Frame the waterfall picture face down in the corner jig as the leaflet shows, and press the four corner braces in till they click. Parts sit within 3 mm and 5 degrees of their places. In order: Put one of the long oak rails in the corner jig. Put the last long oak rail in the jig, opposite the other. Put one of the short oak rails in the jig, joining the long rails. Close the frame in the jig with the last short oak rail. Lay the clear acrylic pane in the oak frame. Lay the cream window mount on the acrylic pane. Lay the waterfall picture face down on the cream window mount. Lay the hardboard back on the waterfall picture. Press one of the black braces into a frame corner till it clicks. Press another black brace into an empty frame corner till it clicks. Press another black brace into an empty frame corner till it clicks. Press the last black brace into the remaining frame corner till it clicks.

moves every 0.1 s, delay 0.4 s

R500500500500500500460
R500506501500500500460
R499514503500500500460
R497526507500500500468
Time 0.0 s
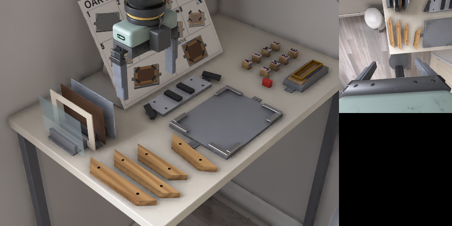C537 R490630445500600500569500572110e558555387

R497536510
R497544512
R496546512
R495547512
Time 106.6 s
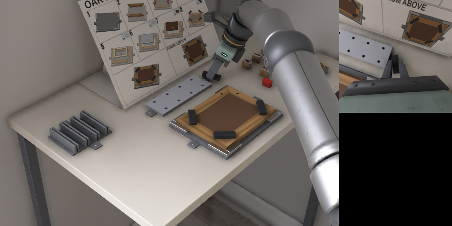C537 R529700562461591514533500594017e558627466

R511479471499488497500
R514490461499484496500
R516498456499483496500e498460482
R516501457499483496500
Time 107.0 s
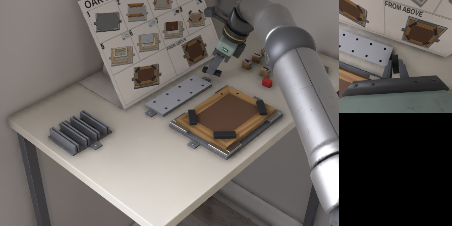C537 R530695561461591513532500595017e558623465

R513505466499486496500
R508510480499492497500
R503511492499496499500
hold
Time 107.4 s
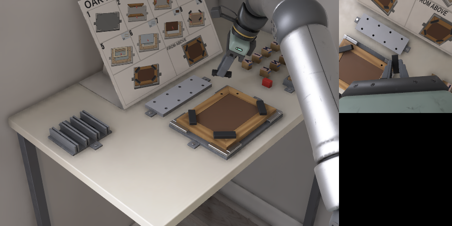C537 R536689545464593505511499599017e558605457

hold
R500500500
hold
hold
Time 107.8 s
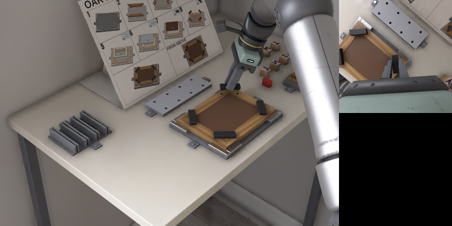C537 R540692535467595499497500600017e558599454

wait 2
R500503500
R499505500
R500505500500501499500
R500504500
R500503500
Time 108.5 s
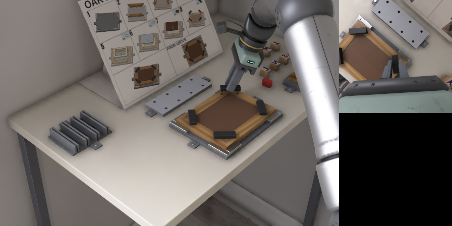C537 R540693535467594499496500600016e558599454

R500503500
hold
hold
hold
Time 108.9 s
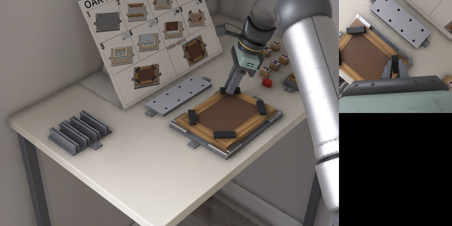C537 R540695535468595499497500600016e558600455

R500503500500500501500
R499507500500499501500
R499511500
R498515500
R498517500
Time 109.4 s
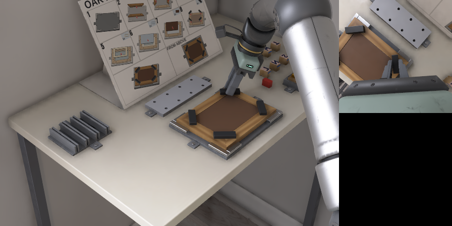C537 R540696535468595499497500600016e558600455

R497517500
R497518500
R497517500
R498513500
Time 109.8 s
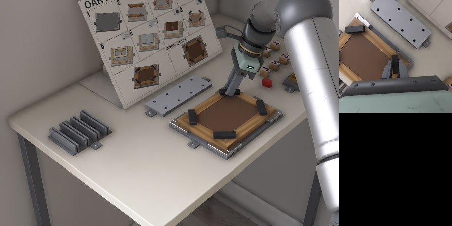C537 R540696535467594499496500600017e558601455

R499508500
R500504500
R500501500
R500500500
hold
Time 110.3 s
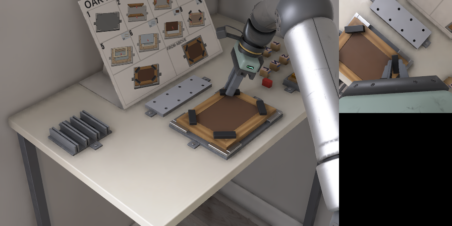C537 R540696535467594499496500600016e558601455

hold
R500500500500500500513
hold
hold
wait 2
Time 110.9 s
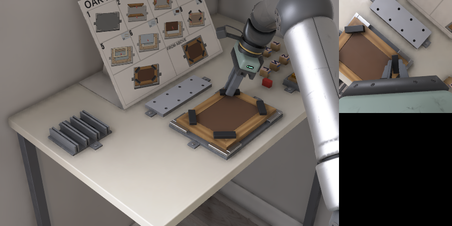C537 R540696535467594499496500600016e558601455

hold
R500490500500500500515
R501478499
R504466496
R509460491
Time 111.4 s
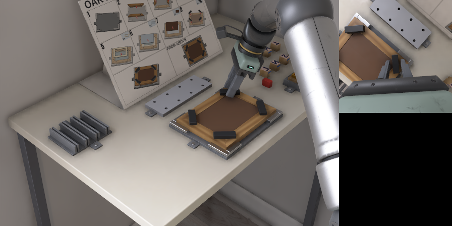C537 R540696535467594499496500600029e558601455

R515459486e503473481
R518462482
R515471485
R512481490
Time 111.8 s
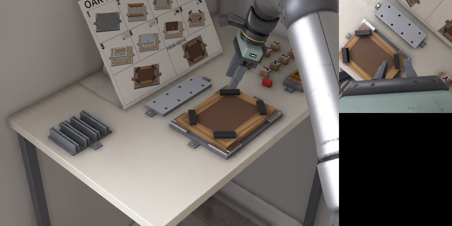C537 R541685534467594499496500600044e559596452

R505491495
hold
hold
hold
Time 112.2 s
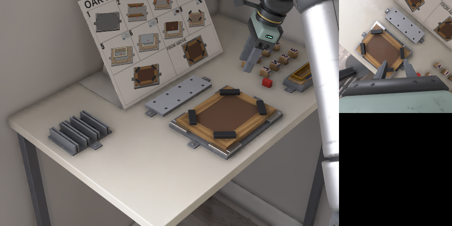C537 R548670528467594499496500600044e561584444

hold
hold
hold
hold
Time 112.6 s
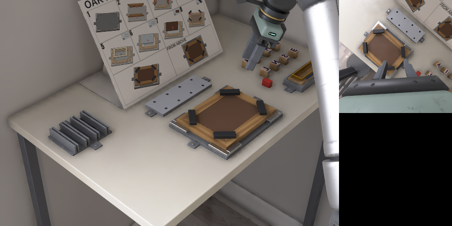C537 R549669527467594499496500600044e562583442

hold
hold
hold
hold
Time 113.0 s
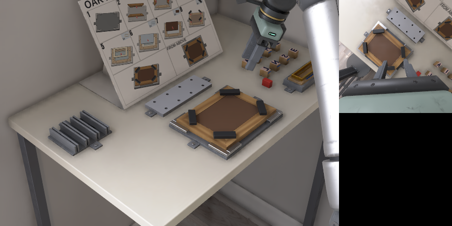C537 R549669527467594499496500600044e562583442

hold
hold
hold
hold
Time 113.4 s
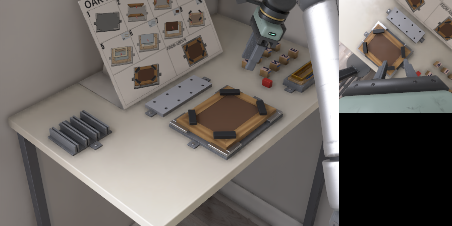C537 R549669527467594499496500600044e562583442

done
